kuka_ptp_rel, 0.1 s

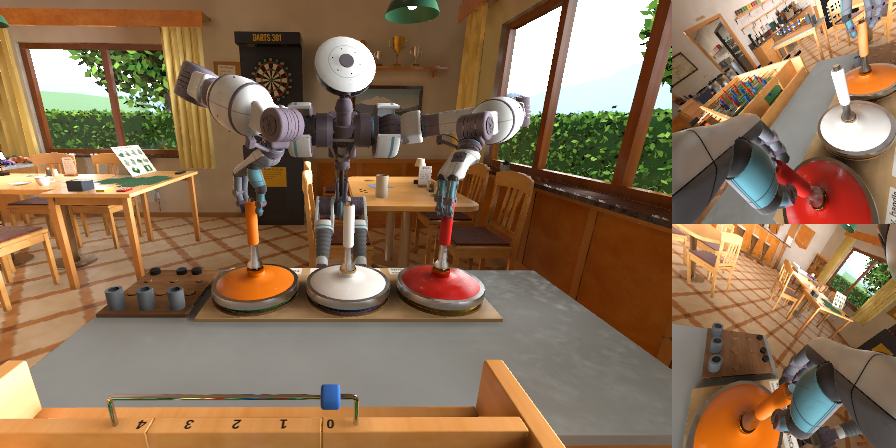R joints 143 38 -121 97 -73 110 0, 684 -271 284, 0 0 -100, -62 -78 0, 36, tips 21 30 153, 30 86 154, 6 86 154. L joints 146 69 -119 117 88 -47 14, 679 283 281, -1 0 -100, -82 57 1, 36, tips 22 -30 153, 30 -86 154, 6 -86 155. Torso joints 405. Base. Camera 1563 -43 505, -96 1 -29, 1 100 1

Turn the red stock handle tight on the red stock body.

R: PTP_REL {A1 0.91, A2 0.39, A3 -0.69, A4 2.46, A5 -3.55, A6 -1.06, A7 -5.28}
R: GRIP(35.9)
L: PTP_REL {A1 -1.65, A2 -0.49, A3 2.11, A4 1.39, A5 -5.49, A6 -4.14, A7 10.87}
L: GRIP(35.5)
